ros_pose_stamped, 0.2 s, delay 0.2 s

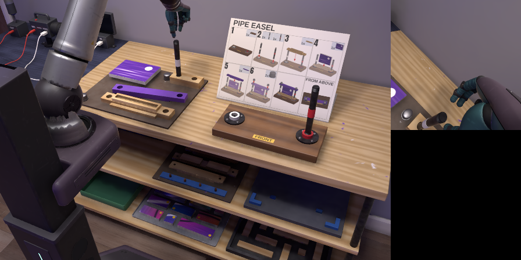R 688 8 231, 1 0 -100, 98 19 1, 38, tips 15 21 124, 24 73 125, 6 74 125, -10 40 66, -22 39 60. Base. Camera -499 -653 847, 69 35 -63, 42 -91 -4
pose: {position: {x: 0.6884, y: 0.0080, z: 0.2308}, orientation: {x: 0.638, y: 0.770, z: 0.002, w: 0.002}}
gripper: {position: 0.0377}
thumb: {thumb_x: 0.0147, thumb_y: 0.0207, thumb_z: 0.1244}
index: {index_x: 0.0239, index_y: 0.0731, index_z: 0.1251}
middle: {middle_x: 0.0059, middle_y: 0.0735, middle_z: 0.1253}
ring: {ring_x: -0.0098, ring_y: 0.0403, ring_z: 0.0664}
little: {little_x: -0.0215, little_y: 0.0390, little_z: 0.0595}
base: {forward: 0.0000, left: 0.0000, turn_left: 0.000}

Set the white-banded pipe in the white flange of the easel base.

pose: {position: {x: 0.6885, y: 0.0080, z: 0.2312}, orientation: {x: 0.638, y: 0.770, z: 0.002, w: 0.002}}
gripper: {position: 0.0543}
thumb: {thumb_x: 0.0147, thumb_y: -0.0026, thumb_z: 0.1255}
index: {index_x: 0.0179, index_y: 0.0981, index_z: 0.1263}
middle: {middle_x: 0.0049, middle_y: 0.0473, middle_z: 0.0958}
little: {little_x: -0.0213, little_y: 0.0390, little_z: 0.0596}
base: {forward: 0.0000, left: -0.0001, turn_left: 0.000}
